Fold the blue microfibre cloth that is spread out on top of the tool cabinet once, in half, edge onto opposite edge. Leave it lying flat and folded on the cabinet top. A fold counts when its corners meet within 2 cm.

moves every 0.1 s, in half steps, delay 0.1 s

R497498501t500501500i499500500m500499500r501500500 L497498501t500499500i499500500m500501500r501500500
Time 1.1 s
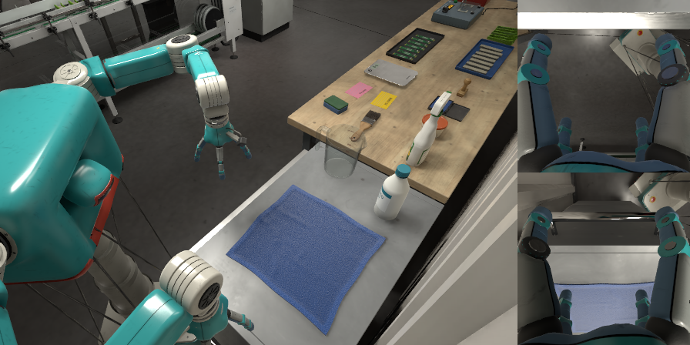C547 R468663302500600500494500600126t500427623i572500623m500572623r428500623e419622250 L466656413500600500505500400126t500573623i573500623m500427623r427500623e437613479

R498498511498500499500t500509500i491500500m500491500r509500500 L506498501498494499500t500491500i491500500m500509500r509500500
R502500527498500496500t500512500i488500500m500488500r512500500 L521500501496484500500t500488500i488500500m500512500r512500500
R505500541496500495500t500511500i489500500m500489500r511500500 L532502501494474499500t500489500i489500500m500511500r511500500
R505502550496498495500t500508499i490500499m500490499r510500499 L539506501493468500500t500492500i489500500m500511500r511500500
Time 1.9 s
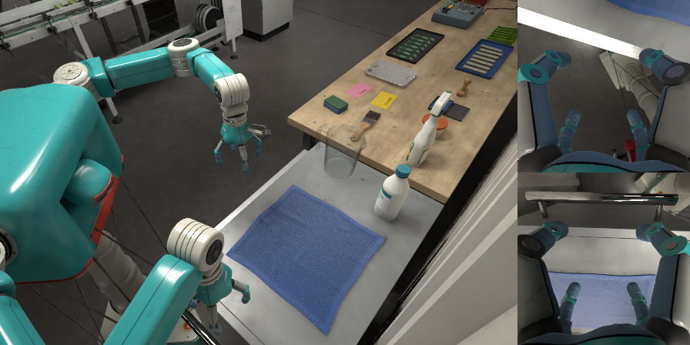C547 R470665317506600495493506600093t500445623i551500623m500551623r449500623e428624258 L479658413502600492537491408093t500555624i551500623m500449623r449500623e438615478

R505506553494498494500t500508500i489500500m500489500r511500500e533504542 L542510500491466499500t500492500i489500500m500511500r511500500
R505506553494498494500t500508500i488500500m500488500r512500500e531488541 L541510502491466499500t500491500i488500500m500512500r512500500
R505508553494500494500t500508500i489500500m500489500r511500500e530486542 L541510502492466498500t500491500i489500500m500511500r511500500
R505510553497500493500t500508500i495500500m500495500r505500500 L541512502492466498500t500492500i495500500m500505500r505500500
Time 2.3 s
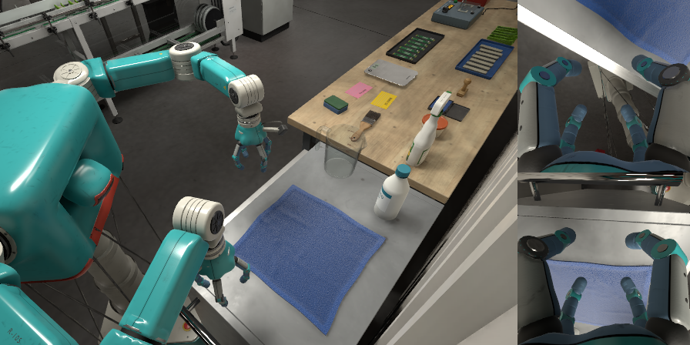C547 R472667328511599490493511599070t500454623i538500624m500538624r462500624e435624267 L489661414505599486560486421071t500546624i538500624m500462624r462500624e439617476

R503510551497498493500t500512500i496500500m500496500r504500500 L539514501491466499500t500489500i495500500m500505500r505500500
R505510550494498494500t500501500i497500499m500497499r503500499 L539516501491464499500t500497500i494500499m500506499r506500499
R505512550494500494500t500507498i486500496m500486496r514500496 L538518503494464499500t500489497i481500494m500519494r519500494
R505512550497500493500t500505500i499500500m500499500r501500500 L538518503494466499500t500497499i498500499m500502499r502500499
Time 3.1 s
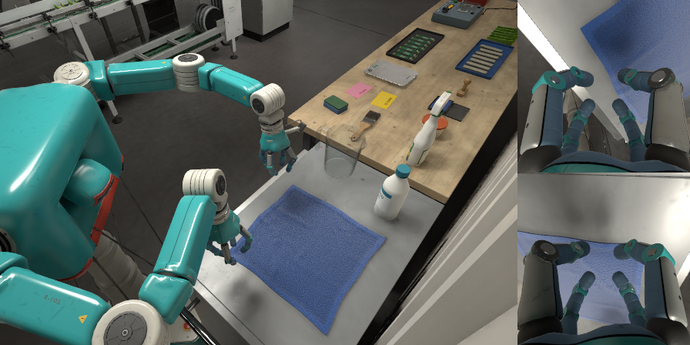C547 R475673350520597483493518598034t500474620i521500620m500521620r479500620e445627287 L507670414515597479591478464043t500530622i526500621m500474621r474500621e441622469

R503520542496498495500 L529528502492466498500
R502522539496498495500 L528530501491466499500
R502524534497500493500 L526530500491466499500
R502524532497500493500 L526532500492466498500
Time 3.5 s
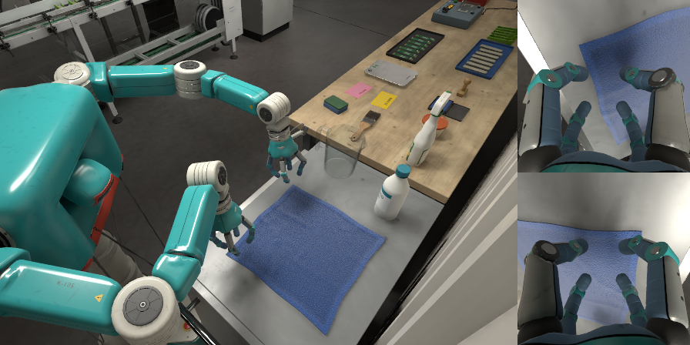C547 R476679358523595480493522597049t500468623i531500623m500531623r469500623e447629297 L514677414521595478597476490050t500532623i531500623m500469623r469500623e441626466

R500522526496498495500i501500500 L521532501494470499500
R502518520 L512526500496476500500
R500510512499500497500 L507514500497484498500
L501502498498494499500
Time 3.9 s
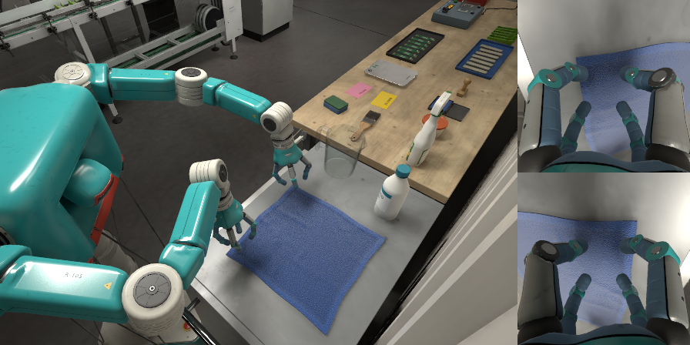C547 R477684364526594479493524597050t500468623i531500623m500531623r469500623e448632303 L518684414526594478596476511050t500532623i531500623m500469623r469500623e441630462

hold
hold
R498498499
hold
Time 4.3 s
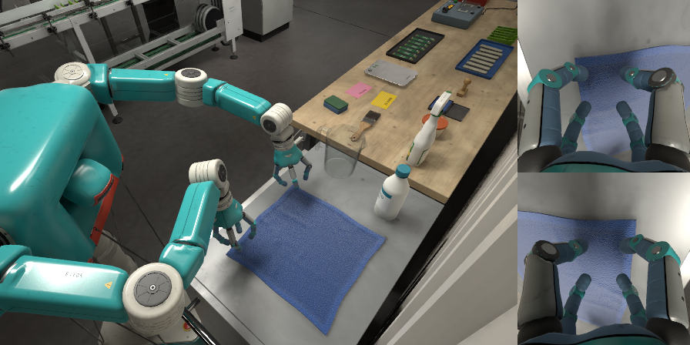C547 R477684364527594479494524597050t500468623i532500623m500531623r469500623e448632304 L519684414526594478596476512050t500532623i531500623m500469623r469500623e441630462

hold
R496496500 L497494501
hold
hold
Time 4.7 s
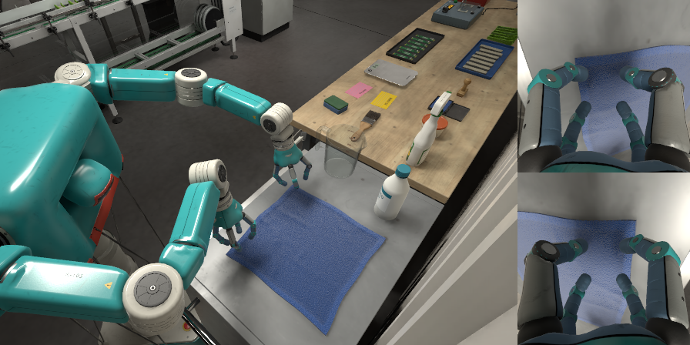C547 R477684364527594479493524597050t500468623i532500623m500531623r469500623e448632304 L518683414526594478596476512050t500532623i531500623m500469623r469500623e441630462

R498496499
hold
R498500499 L497500498
R494514494 L497512493
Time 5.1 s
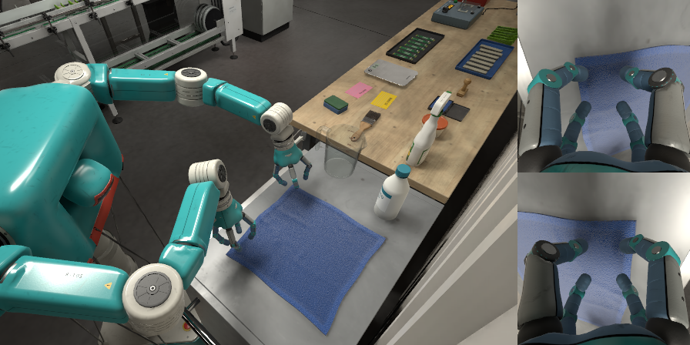C547 R477684364527594479493524597050t500468623i532500623m500531623r469500623e448632304 L518683414526594478596476512050t500532623i531500623m500469623r469500623e441630462

R493530489 L497528489
R493536489 L499534490
R496534495 L499532494
R496532500 L498530499
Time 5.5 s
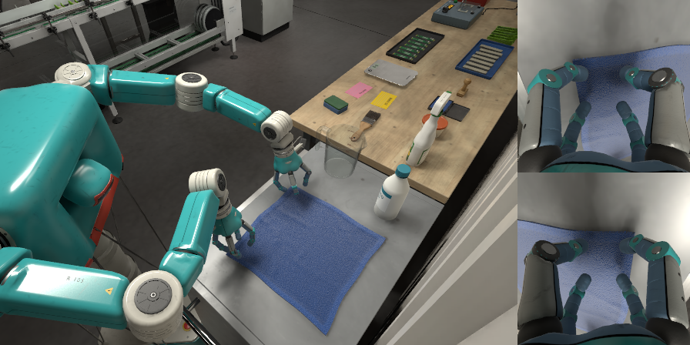C547 R476690362527594479493524597050t500468623i532500623m500531623r469500623e447635302 L518690412526594478596476512050t500532623i531500623m500469623r469500623e441633460

R497528501 L497528501
R498516499 L498518499
hold
R498504499 Lm500498501
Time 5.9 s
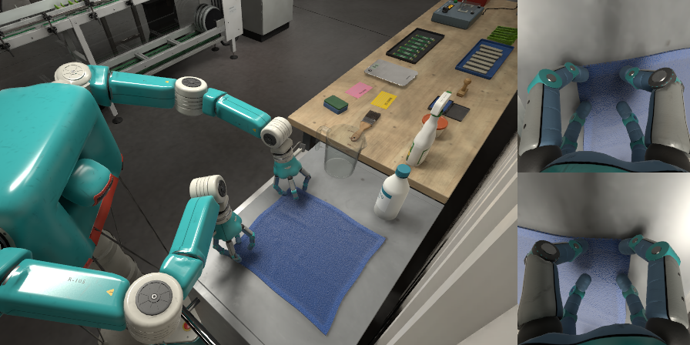C547 R476695362527594479494524597049t500468623i531500623m500531623r469500623e446638302 L518694412527594478596476512049t500532623i530500623m500470622r469500623e441635458

Rm500502501 Li502500501
Rt500505500i497500501m500497501r504500500 Lt500496500i498500501m500502501r504500500
R499506502m500496501r505500500 L496506500t500495500i496500501m500503501r505500500
R498506503t500505500i496500501 L494506499m500504501r505500500
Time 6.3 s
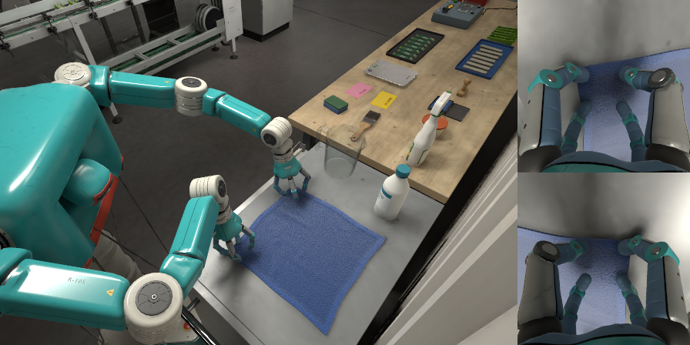C547 R476695362527594479493523597045t500470623i529500623m500529623r470500623e446638302 L518694412526594479596476512046t500530623i529500623m500471623r470500623e441635458

R500506504497500501500t500505500i496500500m500496500r505500500 L493506500t500495500i496500500m500504500r505500500
R500506504t500505500i496500500m500496500r505500500 L493506500t500495500i496500500m500504500r505500500
R500506504t500505500i496500501m500496501r505500500 L493506500i496500501m500504501r505500500
R498506503t500505500i497500501m500497501r505500500 L493504500t500495500i497500501m500503501r505500500
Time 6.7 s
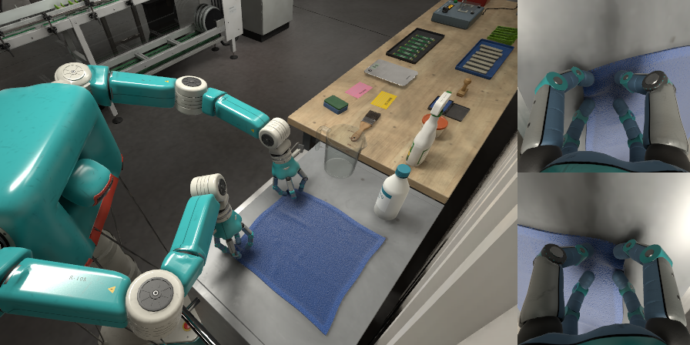C547 R475695363527594479493524597033t500477623i523500622m500523622r476500623e447639304 L517695412526594478596476512034t500524623i523500622m500477622r476500623e441636460

R498506503t500505500i497500501m500497501r505500500 L493504500t500495500i497500501m500503501r505500500
R500506504t500505500i497500501m500497501r505500500 L493506500t500495500i496500501m500503501r505500500
R500506504t500505500i497500501m500497501r505500500 L493506500t500495500i497500501m500503501r505500500
R498506503t500505500i497500501m500498501r505500500 L493506500t500495500i497500501m500503501r505500500
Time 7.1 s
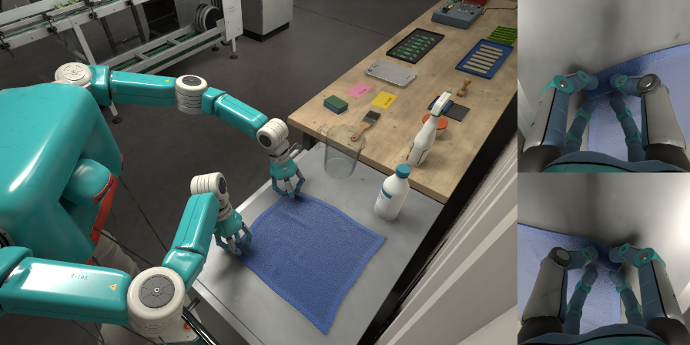C547 R475696365527594479493524597021t500483623i517500622m500517622r481500623e447639305 L516695412527594478596476512023t500518623i517500623m500482622r481500623e440636461

R498506503t500505500i497500501m500497501r505500500 L493506500t500495500i496500501m500503501r505500500
R499506506t500505500i497500501r505500500 L493506500t500495500i496500501m500503501r505500500
R499506506t500505500i496500501m500497501r506500500 L493506500t500495500i496500500m500504501r506500500
R498506503t500505499i496500500m500497501r506500499 L493506500t500495500i495500500m500504501r506500500
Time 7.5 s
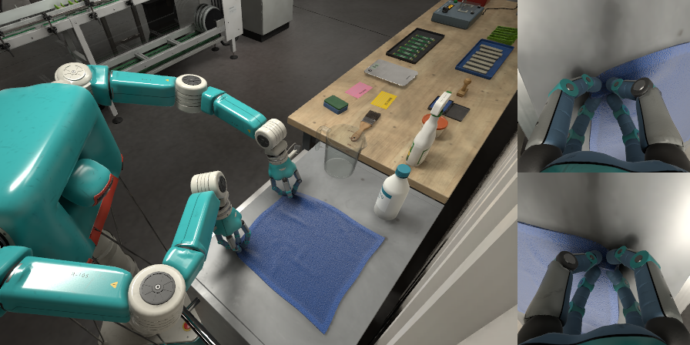C547 R475696366527594478493524597012t500488623i513500623m500513622r486500624e447639307 L515695412527594478596475512014t500513623i513500623m500486623r486500623e440636463

R498506503t500506499i499500500m500497501r506500499 L493506500t500495500i495500500m500504501r506500500
Rt500505500i501500500m500497501r507500499 Lt500495500i494500500m500505500r507500499
R499508502t500504500m500501501 L494508501t500494499i498500499m500500499r508500498
R499506502t500505500r506500500 L494506501t500492499m500500499r510500500
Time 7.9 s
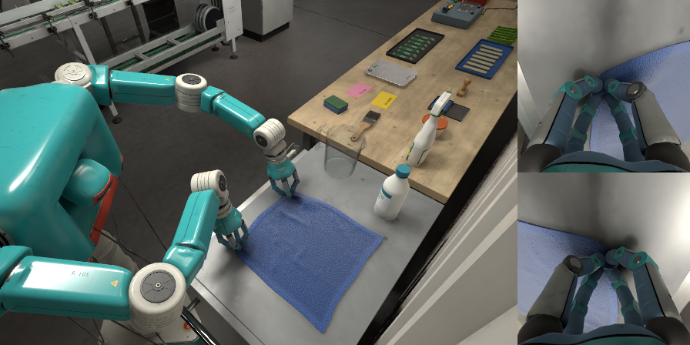C547 R475696367527594478494524597004t500493624i513500623m500511623r491500624e447639307 L514695412527594478596475512008t500510625i511500625m500488624r489500625e440636464

R499494502t500507499r508500501 L496496500t500492496i490500495m500509496r511500495
R499480502t500507499m500501500r509500501 L497480501t500483489i476500486m500523487r524500483
R496462502t500504498i498500499m500498499r510500499 L496462502t500474481i465500475m500534476r535500469
R493446503t500513492i484500492m500483491r521500487 L493446503t500472479i464500470m500536472r537500466
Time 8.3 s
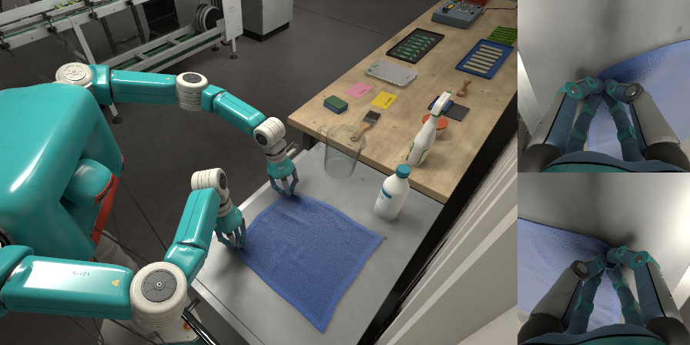C547 R475694367526594478493524597004t500496625i514500624m500514624r493500627e447638307 L513694412526594479596476512006t500508625i510500624m500489623r491500626e440635465

R491436504t500521485i472500482m500471481r536500474 L492436505t500473480m500535472r537500467
R492436505t500526479i467500474m500465473r541500463 L492436505
R495458504i473500478r541500464 L495458504
L497482501
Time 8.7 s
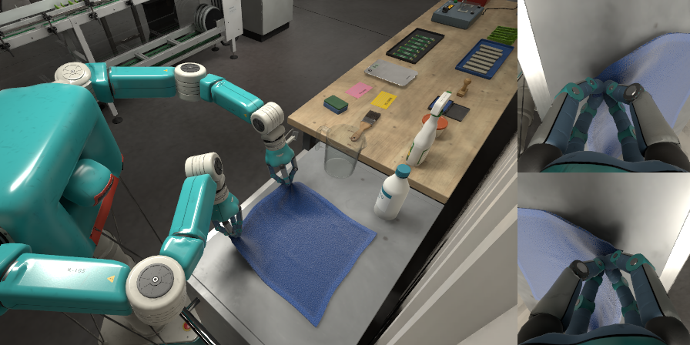C547 R474681368527594478493524597001t500497624i506500620m500512623r494500627e448632308 L512680413527594479596476512004t500507624i508500624m500490623r492500625e440629468

hold
R498498499
hold
hold
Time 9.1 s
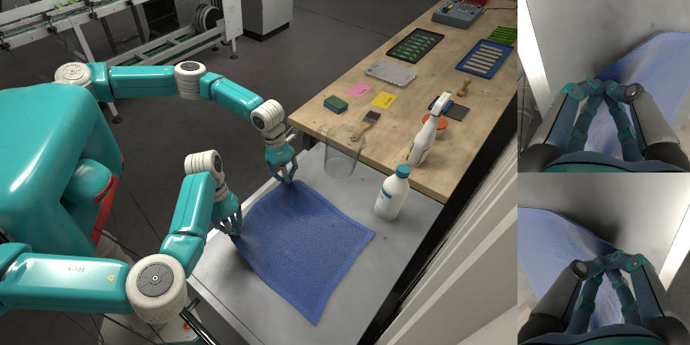C547 R474681368527594478493524597001t500497624i507500620m500512623r495500627e448631308 L512680413526594478596476512004t500507624i508500624m500490623r492500625e440628469

hold
R490468505506490499500 L489468507
R480436513512478496500 L479438515501498498500
R472412518513474494500 L469414523499496497500
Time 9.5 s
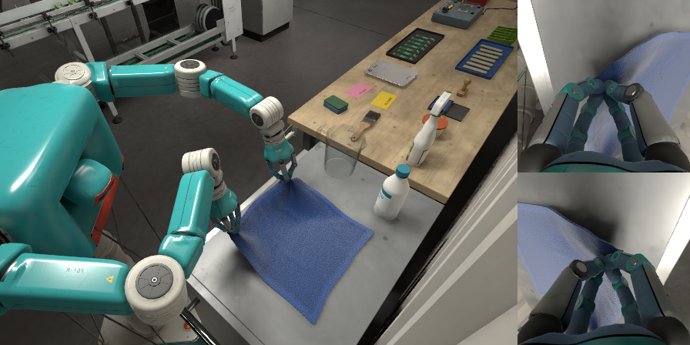C547 R473676369528594482489522597001t500497624i507500620m500512623r495500627e449630307 L511676414527594479596476512004t500507624i508500624m500490623r492500625e440627470

R470404519510474495500 L463404526498494499500
R469404521507478497500e504440498 L458402530498494499500
R467406522504480498500 L455406531500492500500
R463408522501486498500e497408512 L450408532500492500500
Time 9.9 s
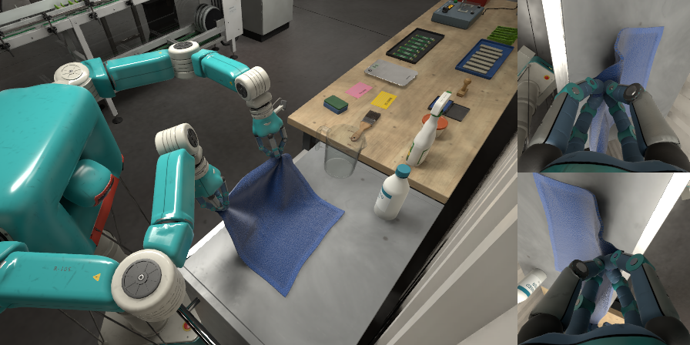C547 R467657373534594494472516595001t500497624i507500620m500512623r495500627e449620304 L503656420529593479595474517004t500507624i508500624m500490623r492500625e437618480

R460408522500490500500e489382514 L448408531498492499500
R458408523500492500500e479376515 L445410532498492499500
R456410522500494500500e472392518 L446410530498494499500
R462404519500496500500e468402518 L456406525498496499500
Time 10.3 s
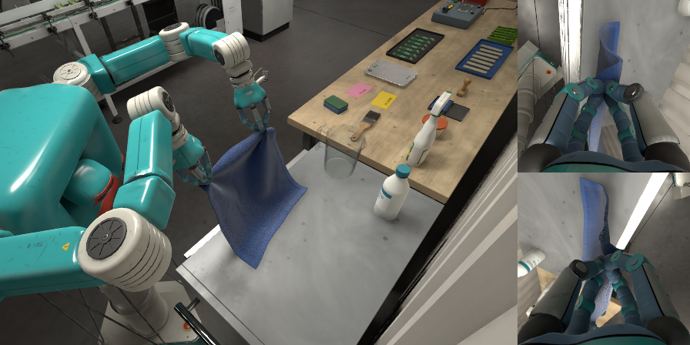C547 R459637378535594497464516592001t500497624i507500620m500512623r495500627e447597307 L492637427531593480594473523004t500507624i508500624m500490623r492500625e432608490

R473400514e461406514 L466402517498496499500
R488398504500498500500e457414504 L484398507499498497500
R503406495e457426497 L504404498500500496500
R518428485499502502500e469452493 L521428485500500496500
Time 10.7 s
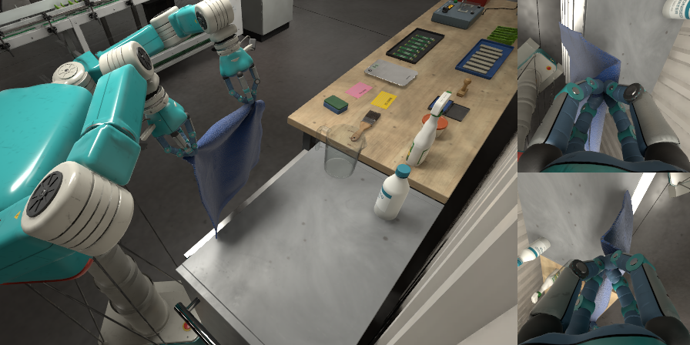C547 R454619381535594497463516592001t500497624i507500620m500512623r495500627e439577310 L486619430533592480593472525004t500507624i508500624m500490623r492500625e428598493

R529456480499504502500 L530458478
R534482479497508501500 L531484479499500497500
R530498481494510501500e497494498 L530498481
R524510484494510501500e492488502 L525510482499498494500
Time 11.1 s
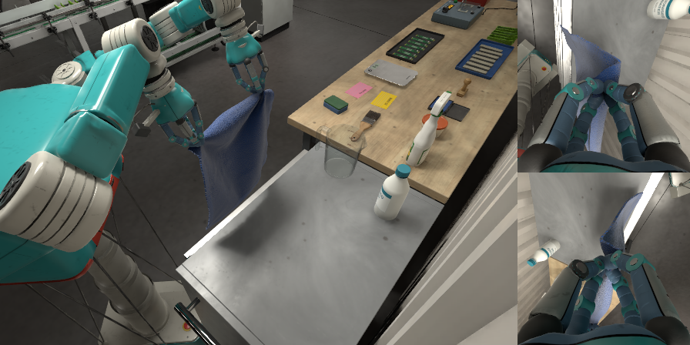C547 R461609376533594494467517593001t500497624i507500620m500512623r495500627e435571308 L493608426535591480592470525004t500507624i508500624m500490623r492500625e430593485

R521518485494510501500e496496502 L521518485
R525534482494512501500 L523536481499500494500
R531550479494512501500 L531550479499500494500
R542564474494512501500 L542566474498500492500
